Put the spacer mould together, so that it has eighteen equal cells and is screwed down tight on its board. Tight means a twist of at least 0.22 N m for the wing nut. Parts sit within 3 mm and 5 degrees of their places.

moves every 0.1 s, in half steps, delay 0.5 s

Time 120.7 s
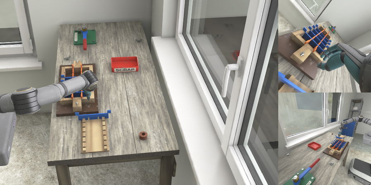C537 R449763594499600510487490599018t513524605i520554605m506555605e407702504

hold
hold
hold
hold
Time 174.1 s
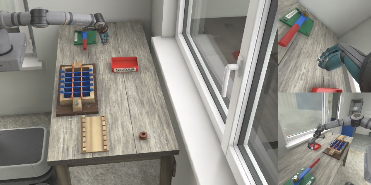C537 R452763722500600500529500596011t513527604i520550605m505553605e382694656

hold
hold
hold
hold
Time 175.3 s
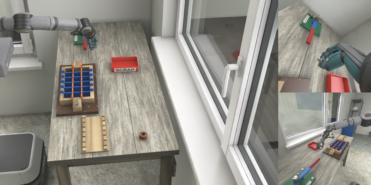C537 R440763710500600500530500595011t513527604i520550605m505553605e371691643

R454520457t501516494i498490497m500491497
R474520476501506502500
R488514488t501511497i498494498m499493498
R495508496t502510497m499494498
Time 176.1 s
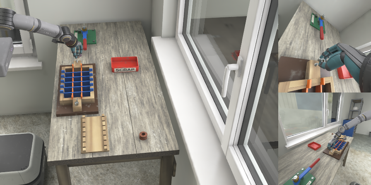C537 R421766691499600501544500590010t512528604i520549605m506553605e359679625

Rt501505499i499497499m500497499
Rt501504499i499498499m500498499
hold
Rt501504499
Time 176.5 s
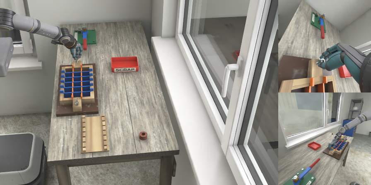C537 R420767691499600501544500590011t512527604i520549605m505553605e359679625

Rt501505499
Rt501506498i500497499m500497499
Rt501507498i500496499
Rt501508498m500496499
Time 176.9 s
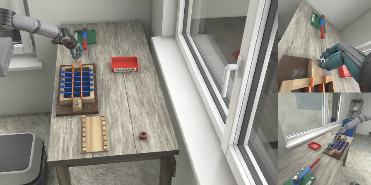C537 R421767691499600501544500590012t513526605i520550605m505553606e359679625

Rt501509498i499495499
Rm500495498
R500502500501500502500t501508498m500496498
R499506498500500504500t501506499i499496499m500497499
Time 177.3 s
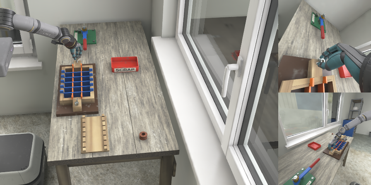C537 R421767691499600501544500590012t513527604i520550605m505553605e359679625

R499510498501500506500t501504499i499497499m500498499
R501512497501500506500i499498499
R500512500500500504500
R500510500t500504499m500499499
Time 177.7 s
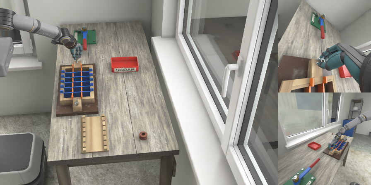C537 R421767691499600501544500590011t513527605i521549606m505553606e359679625

R500508500t500503499
Rt500505498m500498499
hold
Rt501508498i499496499m500496499
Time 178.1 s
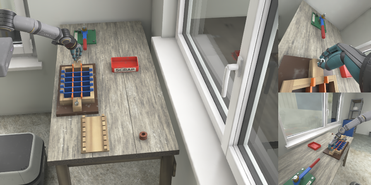C537 R420768691496600502544500590012t513526605i520549606m506553605e360681625

Rt502511497i499495498m499495498
Rt502513496i499493498m499494498
Ri499494498
R502502499t501511497
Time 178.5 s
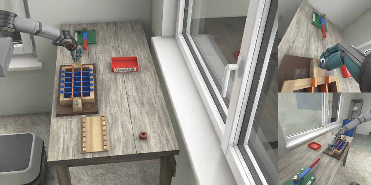C537 R420770691495600501544501590012t513526604i520549605m506553605e360682626

R502504499m500495498
R502506499t501510497i499495498
R500506500500502500500m500496498
R500506500500516500500t500509498i499496499m500497499
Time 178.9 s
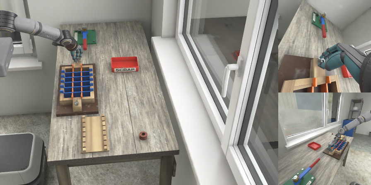C537 R420770691495600501544501590011t513527604i520549605m505552605e360682626

R500502500500532500500
R501502502500544500500t500510497
R501502502500550500500m500496499
R503502501500552500500t501509497m500497499
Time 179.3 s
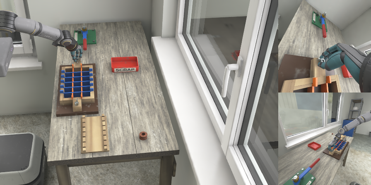C537 R420770691495600501544501590011t514527604i520549605m505552605e361682626

R502502499500552500500t502508498i499498499m500498500
R502502499500554500500t502507498
R502502499500552500500t503508498m500497499
R503500498500538500500
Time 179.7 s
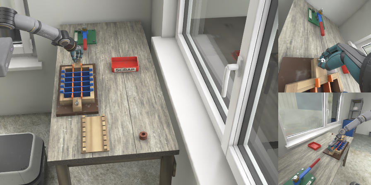C537 R420771691495600502558501581011t512527604i520548605m505552605e360675630

Rt503510497i500497499m500495498
Rt503511497i499496499
Rt503512496
hold
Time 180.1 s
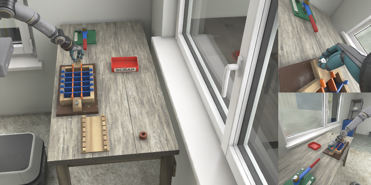C537 R420771691496600503579501562011t511527604i520548605m505553605e359666643

Rt502511497
Rt501508498i500497499m500497499
Rt500503500i500499500m500499500
Rt500499500i500501500m500501500
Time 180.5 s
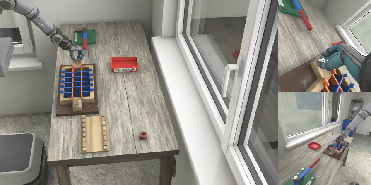C537 R420771691496600504586501551011t512527604i520548605m505552605e358663648

hold
Rt500499500i500502500m500502500
Rt500498500i500503500m500503500
Rt500495500i500508500m500506500
Rt500494500i500509500m500504500
Rt500497500i500506500
hold
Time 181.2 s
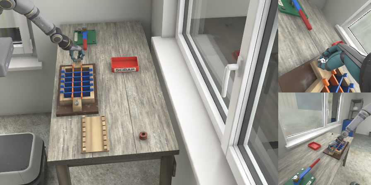C537 R421771691496600504586501551015t513525605i520550606m505554605e358663648

hold
hold
R500492500
R500482500499500498500
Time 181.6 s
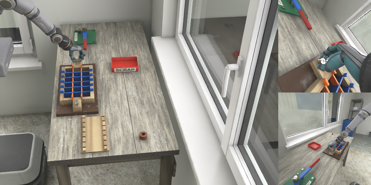C537 R421771691496600504586501551027t512520605i520558606m505559605e358663648

R499466498498500497500
R501454497495500496500
R501452495494500494500
R502458496494500494500
R502472496
hold
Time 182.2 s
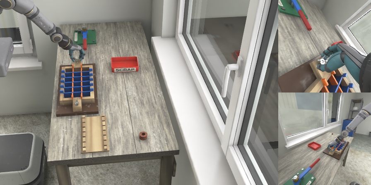C537 R421769691497600503586501551027t512520605i520559606m505559605e357662648

hold
hold
hold
Rt504502500i500503500m500501500
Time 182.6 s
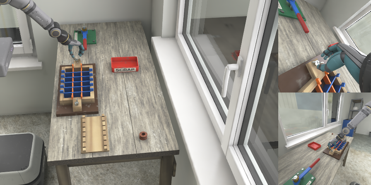C537 R421762691500600500586500551027t512520605i520559606m505559605e353657650

Rt524513498i501519500m500510502
Rt540530487i502538494m500536501
Rt538544473i502552479m499551493
Rt517551464i501539479m499551482
Rt494542467i500520485m499531484
Rt486525482i500507493m499514490
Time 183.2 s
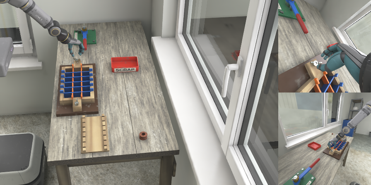C537 R421761690500600500586500551027t515521605i520561606m505560605e353657650

Rt495507494i499500501m499503498
Rt497495505i494481515m499483510
Rt495482510i491453523m499443512
Rt486471510i494435517m501420484
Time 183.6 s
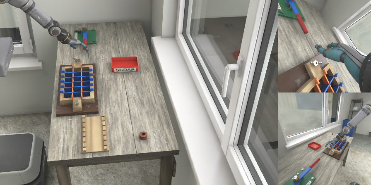C537 R421762690500600500586500551032t560571574i522614588m504616597e353657650

Rt476464502i498447506m502437461
Rt476468496m502471462
Rt483479495i500485497m501494481
Rt492492496i500493498m500499493
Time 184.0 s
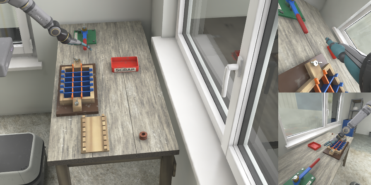C537 R421762690500600500586500551014t549583567i518606595m503612599e353657650

Rt497498498i500497499
R503504505t499499499i500498499m500500499
R510510513t499499499
R515520521t498498499i500499500
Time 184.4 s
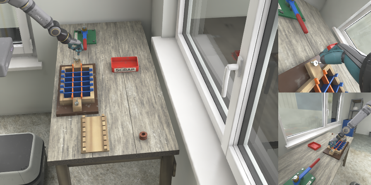C537 R421762690500600500586500551000t524544571i514546606m505537566e353657650

R518532522i500498499
R515536517i500499500
R508536509
R509528492
